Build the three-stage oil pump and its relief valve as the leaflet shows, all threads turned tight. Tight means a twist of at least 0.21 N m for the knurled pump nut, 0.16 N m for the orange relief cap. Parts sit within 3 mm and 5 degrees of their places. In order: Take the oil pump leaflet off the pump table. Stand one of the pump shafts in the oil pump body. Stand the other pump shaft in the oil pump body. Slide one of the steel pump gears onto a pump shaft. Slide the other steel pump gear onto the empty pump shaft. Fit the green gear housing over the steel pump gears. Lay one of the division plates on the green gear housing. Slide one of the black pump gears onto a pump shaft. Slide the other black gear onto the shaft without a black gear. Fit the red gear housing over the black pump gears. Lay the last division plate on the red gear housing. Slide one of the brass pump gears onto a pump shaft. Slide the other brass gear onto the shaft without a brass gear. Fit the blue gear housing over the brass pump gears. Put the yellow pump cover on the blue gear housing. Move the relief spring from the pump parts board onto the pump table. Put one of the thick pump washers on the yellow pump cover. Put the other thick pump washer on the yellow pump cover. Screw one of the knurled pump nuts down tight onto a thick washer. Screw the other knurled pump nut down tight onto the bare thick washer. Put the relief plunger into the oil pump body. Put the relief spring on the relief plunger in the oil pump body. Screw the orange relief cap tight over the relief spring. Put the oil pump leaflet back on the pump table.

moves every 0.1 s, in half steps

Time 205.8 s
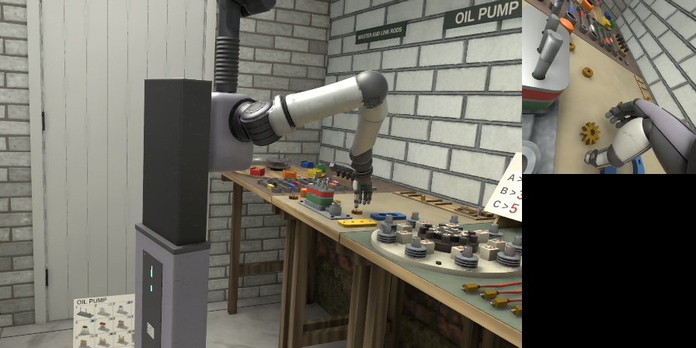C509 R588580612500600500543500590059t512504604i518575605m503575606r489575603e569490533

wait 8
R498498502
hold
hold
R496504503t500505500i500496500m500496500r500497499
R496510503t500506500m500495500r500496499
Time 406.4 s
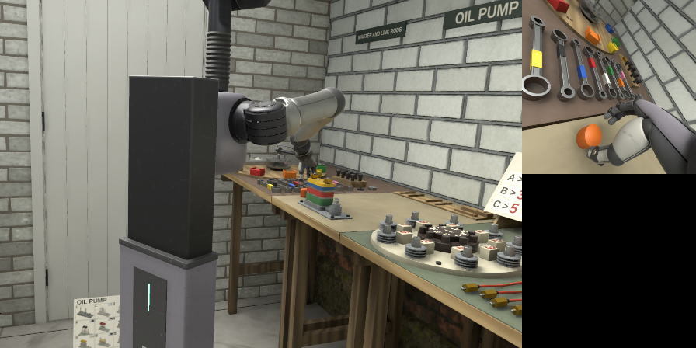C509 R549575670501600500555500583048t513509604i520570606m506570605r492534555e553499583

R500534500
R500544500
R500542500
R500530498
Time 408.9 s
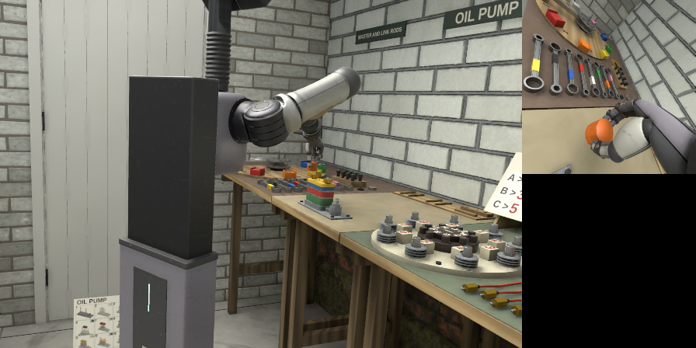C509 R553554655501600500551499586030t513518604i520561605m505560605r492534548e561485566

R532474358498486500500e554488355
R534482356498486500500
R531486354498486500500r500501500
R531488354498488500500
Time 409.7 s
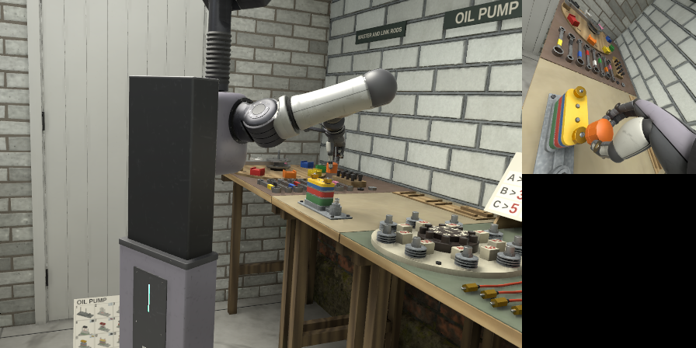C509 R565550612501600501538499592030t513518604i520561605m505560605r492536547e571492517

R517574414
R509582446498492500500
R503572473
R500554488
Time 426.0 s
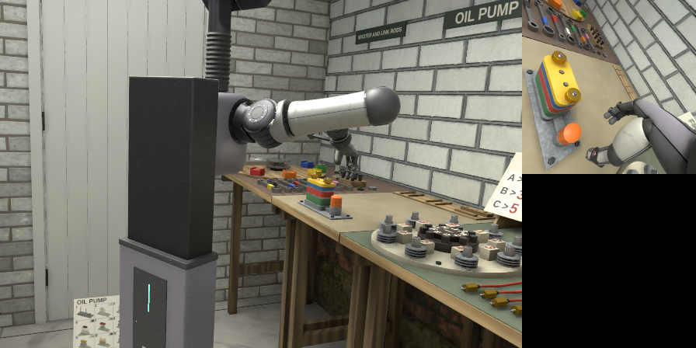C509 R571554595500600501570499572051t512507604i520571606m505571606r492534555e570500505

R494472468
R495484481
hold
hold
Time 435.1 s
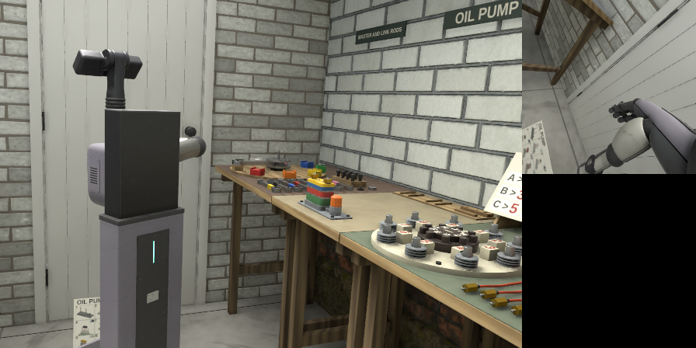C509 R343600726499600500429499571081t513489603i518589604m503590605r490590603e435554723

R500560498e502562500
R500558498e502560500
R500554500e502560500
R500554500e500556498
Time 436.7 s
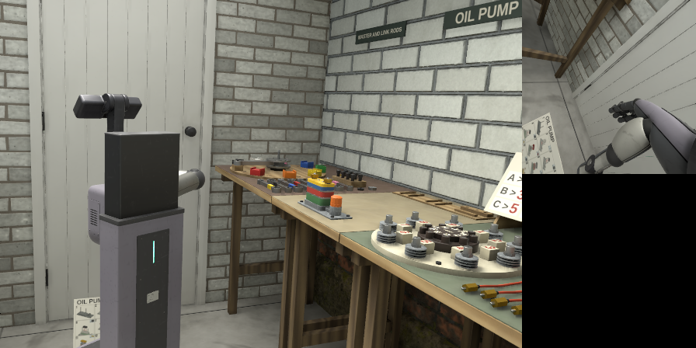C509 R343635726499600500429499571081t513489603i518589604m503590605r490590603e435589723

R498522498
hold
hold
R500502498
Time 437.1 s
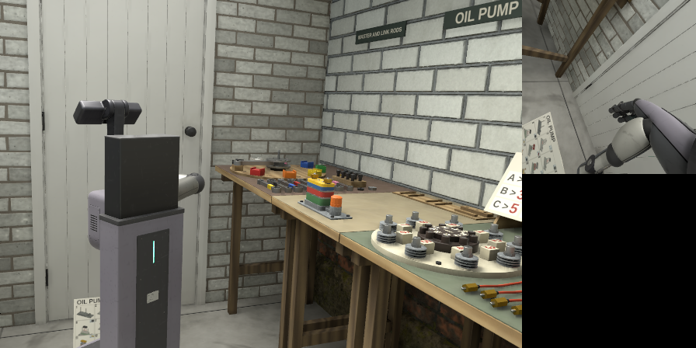C509 R343638726499600500429499571081t513489603i518589604m503590605r490590603e435592723

hold
hold
hold
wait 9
R501520506498502498500t500514501i500487501m500491500r500492500
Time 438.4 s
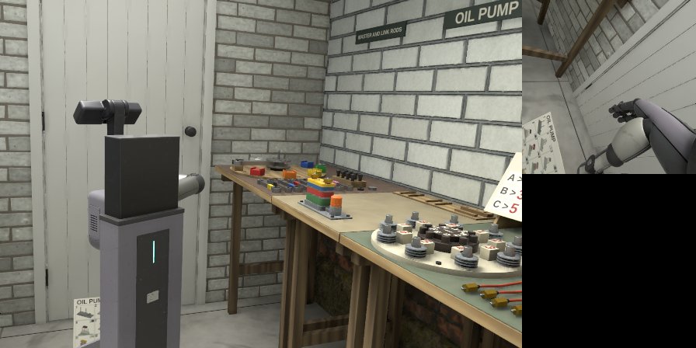C509 R343638726499600500429499571081t513489603i518588604m503590605r490589603e435593723

R505544515495504497500t500518501i500484501m500487500r500488500
R507580529493508495500t500516501i500486501m500488500
R511610541491510495500t500513500i500488500m500488500r500490499
R513632549489512494500t500506500i500495500m500488500r500489500
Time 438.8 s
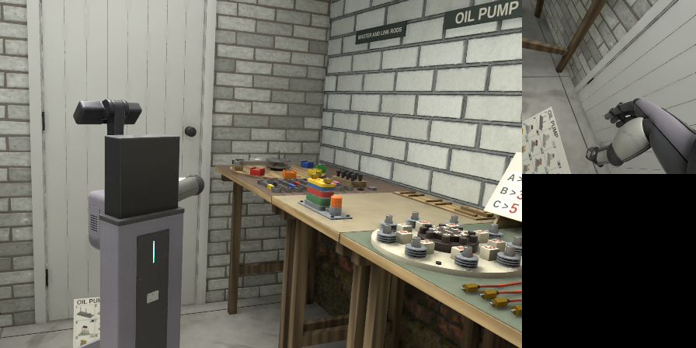C509 R344650730501600496432504573049t513509604i518569605m503573605r490575602e434594723

R515644552487514494500t500505500i500495500m500495500r500489500
R516648554486514492500m500495500r500495500
R516650554488514492500t500504500i500497500m500499500r500497500
R516648554488514492500t501517497i500490498m500495499
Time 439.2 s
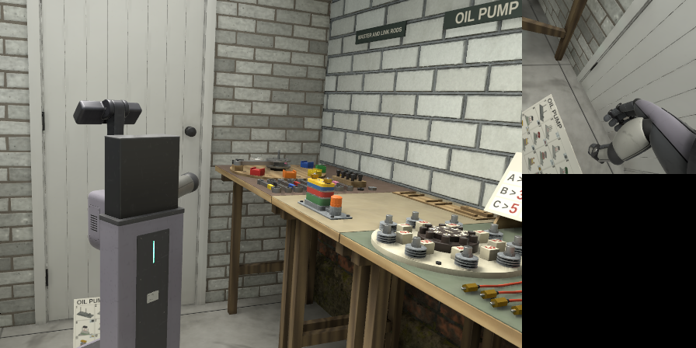C509 R346673739505599489438512578040t513514604i518565605m503568605r490567602e428592726

R516648554486514492500t500504500i500497500m500499500
R515648552487514494500t500496500i500502500m500499500
R515650550487514494500t499491501i500505501
R511652541487514494500
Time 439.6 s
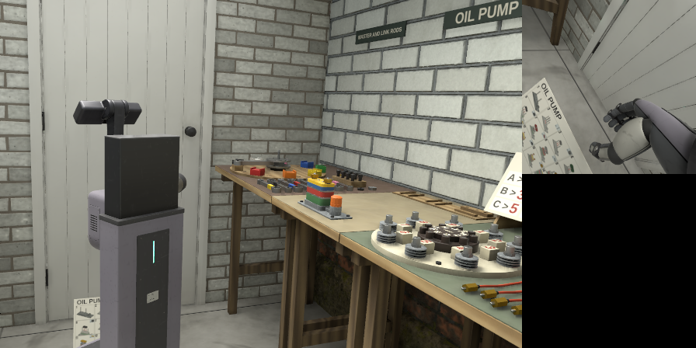C509 R349696747508598481445520581039t513514604i518565605m503566605r490566602e414594730

R507650531489514494500
R505640517489512494500
R501624508491510495500
R500594502493508495500
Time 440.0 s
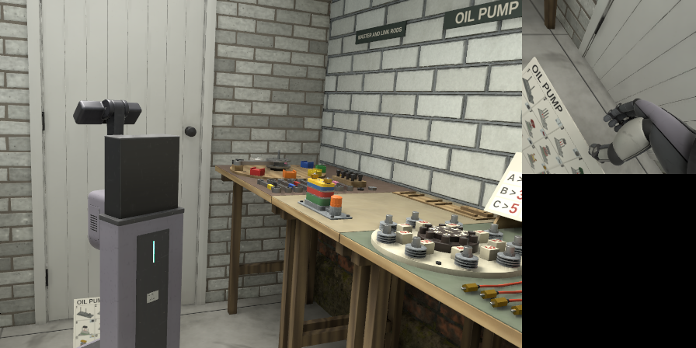C509 R349715750509596475450526583040t513513604i518565605m503566605r490566602e399605732

R500566500495506497500
R500538500
hold
hold
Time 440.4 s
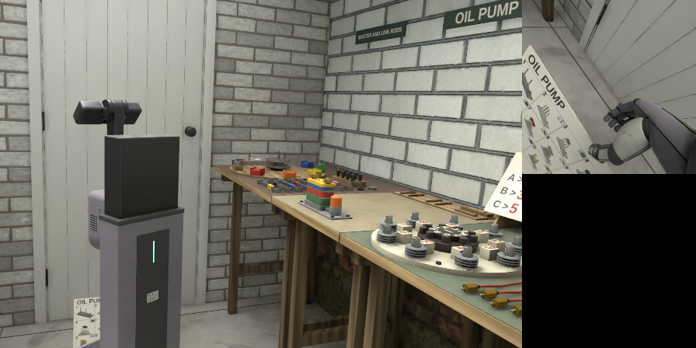C509 R349724750510596473453529583040t513513604i518565605m503566605r490566602e394611731

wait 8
R498498500
hold
hold
R500498500
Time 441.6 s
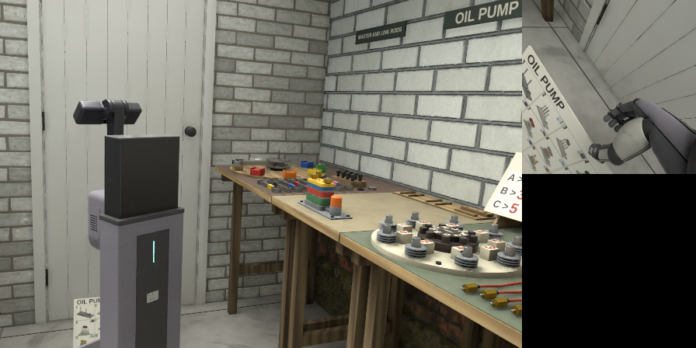C509 R349724750510596473453529583040t513513604i518565605m503566605r490566602e394611731

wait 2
R500510500t500509500i500491500m500492500r500491500
R500522498t500512500i500488500m500489500r500488500
R501534496t500506500i500494500m500494500r500494500
R501538496t501511498i500494499m500498500r500495500
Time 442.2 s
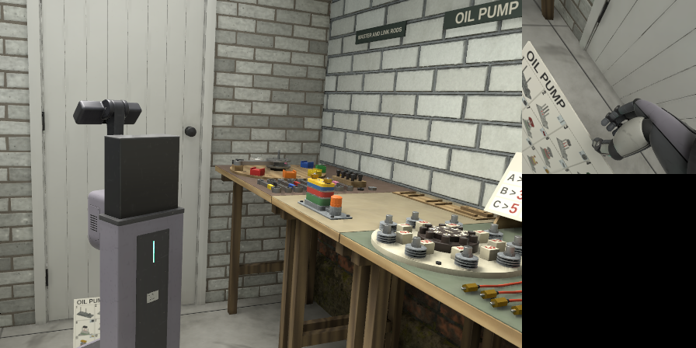C509 R349727750510596473453529583022t513522604i518556606m503557605r490557603e393614730

R503540491t500501500i500498500m500497500
R504540487t500501500i500499500m500498500
R507540484t501513496i499491497m500495498
R507538481t500500501i500499500m500498500
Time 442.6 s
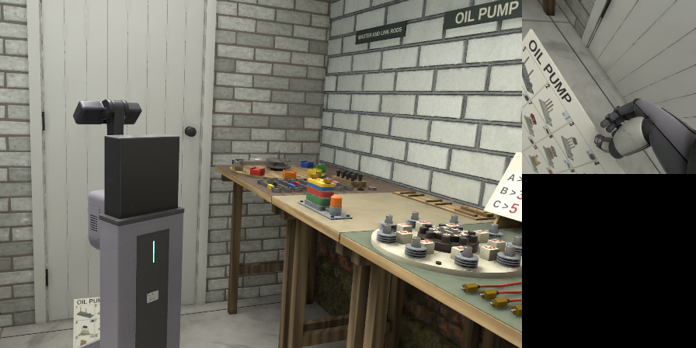C509 R350734748510596473453529583009t513531602i517550604m503554604r490554603e391619729

R507534483t501508498i500494499m500497500
R505528483t499494502i500504501m500500501
R504520487i500503501
hold
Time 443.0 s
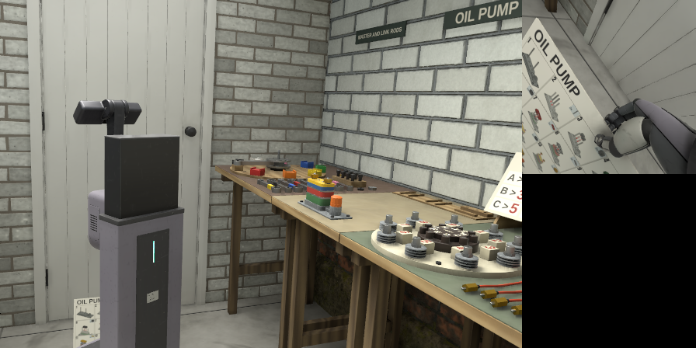C509 R351738746510596473453529583013t513527604i517552605m503553605r490554603e392623728

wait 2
Rt500499500
hold
Rt500504500i500495500m500496500r500495500
Ri500494500r500494500
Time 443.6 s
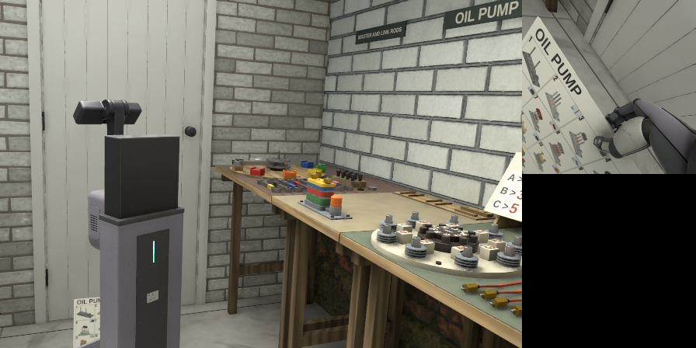C509 R351739746510596473453529583014t512526604i518552606m503552605r490553603e392624727

Rt500505500i500494500m500495500r500494500
Rt500504500i500494500m500495500r500494499
R500498500t500504500i500494499m500495500r500494499
Rt500504500i500496499m500495500r500495500
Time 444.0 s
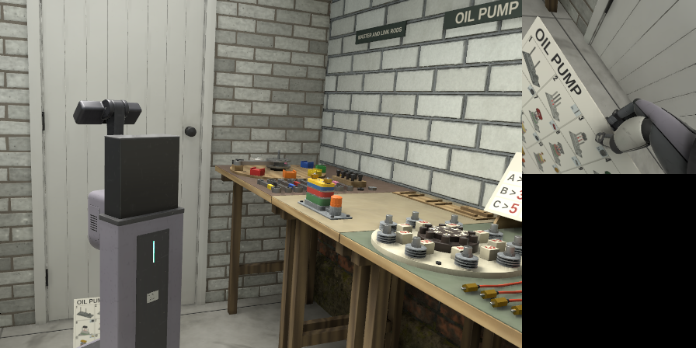C509 R351739746510596473453529583003t513531604i518546606m503547605r490546602e392624727

Rt500502500m500497500r500496500
Rt501511496i499491497m500498499r500496500
R501496496t503522490i499485494m500496497
R505492485t504529484i498481490m501493495r501495498
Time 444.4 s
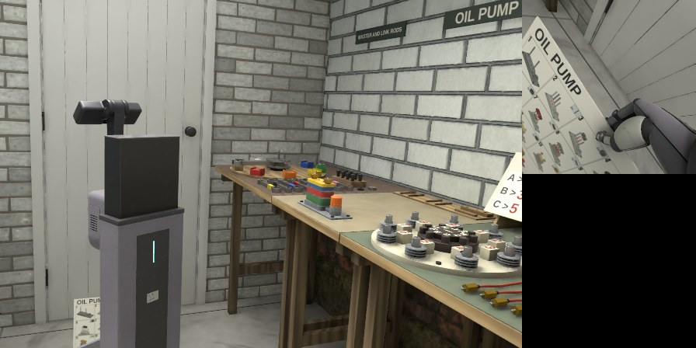C509 R351739746510596473453529583000t513533604i518545606m503544605r489542603e392624727

R509484472t503527485r501494497
R513478461t501528485i494480491m500493497
R516474453i496479490
R517472448
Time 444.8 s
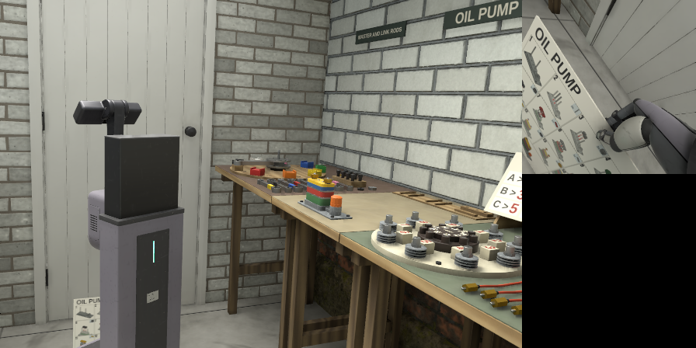C509 R353736741510596473453529583000t514534604i518544606m503543604r489541602e397622728

R519470446
R516464451
R513454457
R509440470
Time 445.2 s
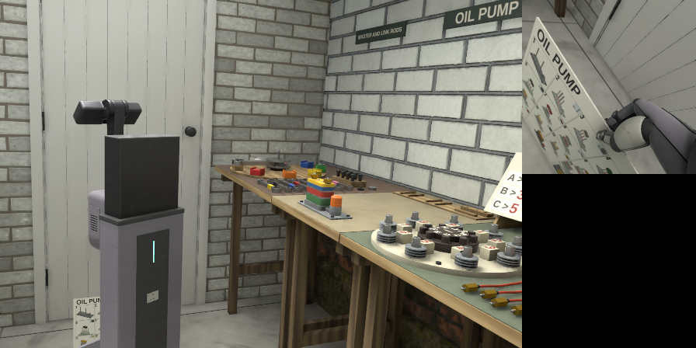C509 R356731733510596473453528584000t513534604i518544606m502542604r489540602e403620729

R505424483498500500500
R498398500
R492374512
R487358520
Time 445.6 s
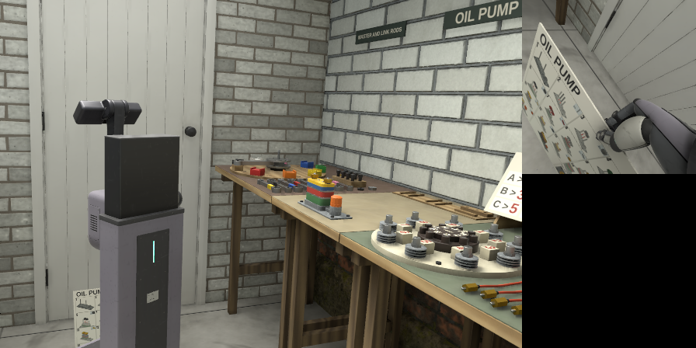C509 R356718732510596473453529584000t513534604i518544606m502542604r489539602e411611730

R486350525
R485346529
R483344531500498500500
R481344532
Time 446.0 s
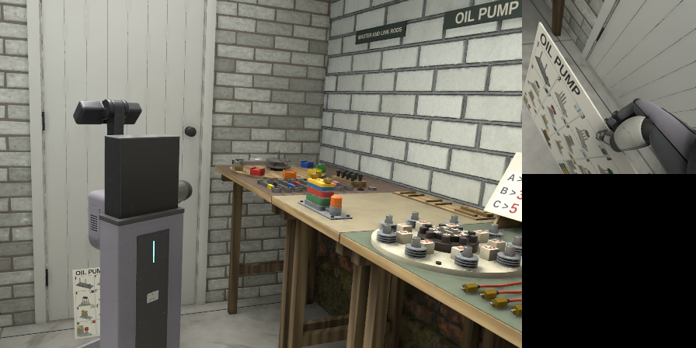C509 R354695737509596473453528584000t513534604i518544606m502542604r489539602e422601729

R481344530
R481344532
R483344531
R483346531500498498500
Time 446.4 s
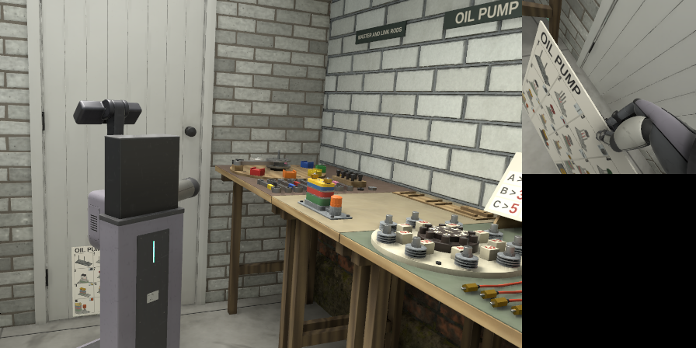C509 R351671742509596473453528583000t513534604i518544606m502542604r489539602e429598726

R483344531t501528484m501495497r501497499
R482344534e496478501
R482344534e488470502
R484344533
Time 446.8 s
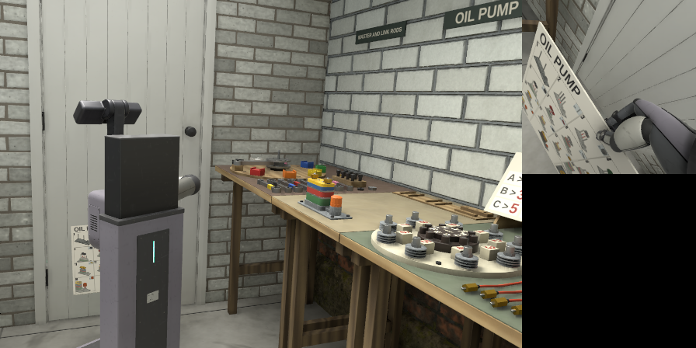C509 R348648747510596473452529583000t513534604i518544606m502542604r490540602e430594725

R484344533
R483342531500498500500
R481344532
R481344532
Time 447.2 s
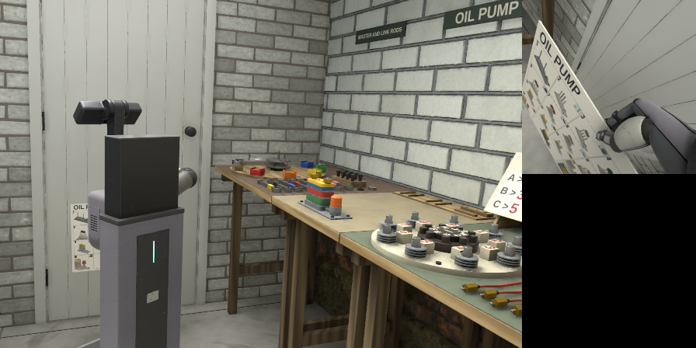C509 R345624753510596473452529583000t513534604i518544606m502542604r490540602e425586726

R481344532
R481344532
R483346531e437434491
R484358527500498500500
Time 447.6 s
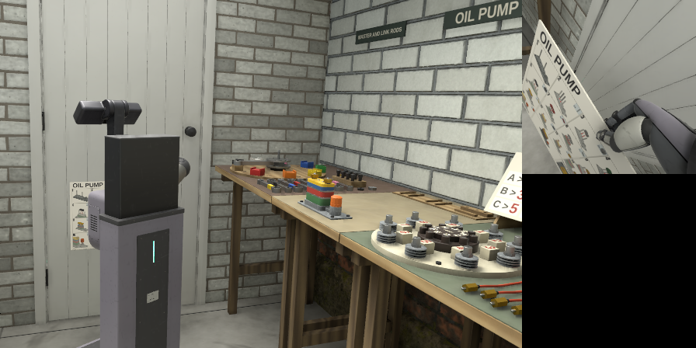C509 R343601758510596473451529583000t513534604i518544606m502542604r490540602e417576725

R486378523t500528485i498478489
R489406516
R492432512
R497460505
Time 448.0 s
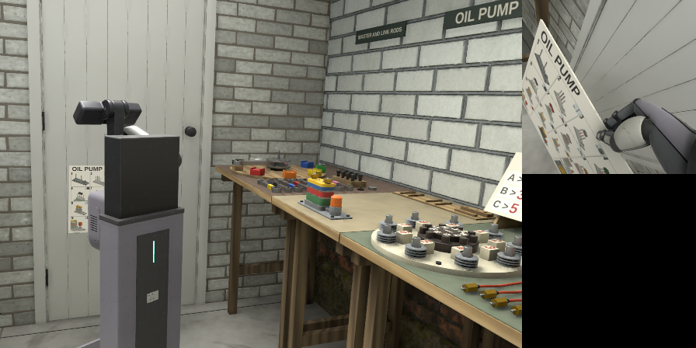C509 R341586761511596473451529582000t513534604i518544606m502542604r490540602e408568723

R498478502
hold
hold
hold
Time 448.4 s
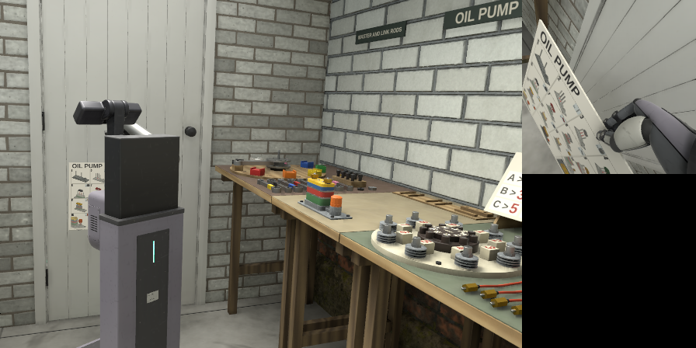C509 R341583762511596473451529582000t513534604i518544606m502542604r490540602e407567722

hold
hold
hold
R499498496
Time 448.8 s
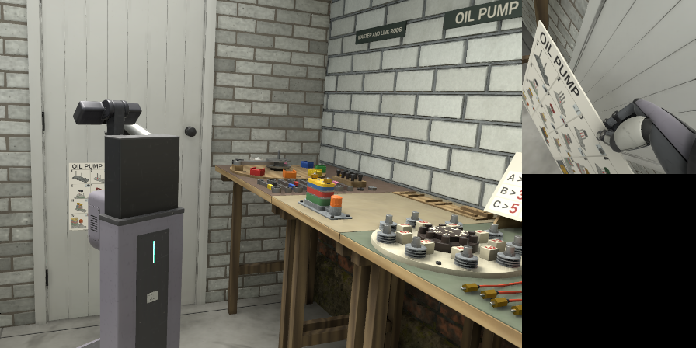C509 R341583762511596473451529582000t513534604i518544606m502542604r490540602e407567722

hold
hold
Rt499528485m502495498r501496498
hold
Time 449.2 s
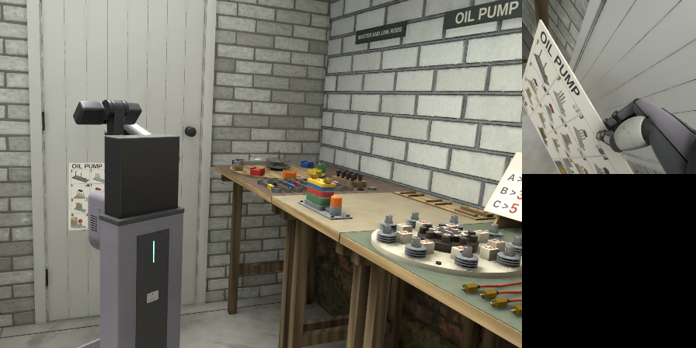C509 R340583762511596473451529582000t513534604i518544606m503542604r490540602e407567722

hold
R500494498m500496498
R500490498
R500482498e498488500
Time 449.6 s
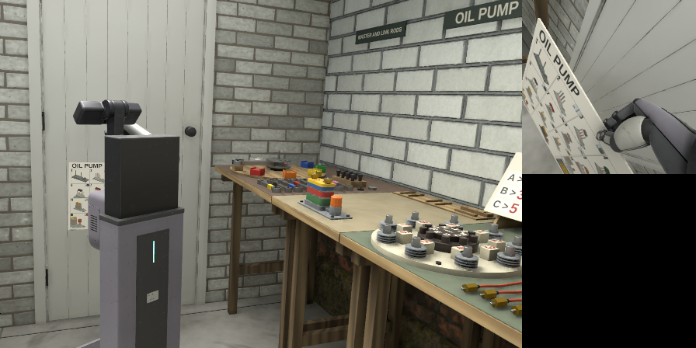C509 R340583762511596473451529582000t513534604i518544606m504543605r490540602e407567722

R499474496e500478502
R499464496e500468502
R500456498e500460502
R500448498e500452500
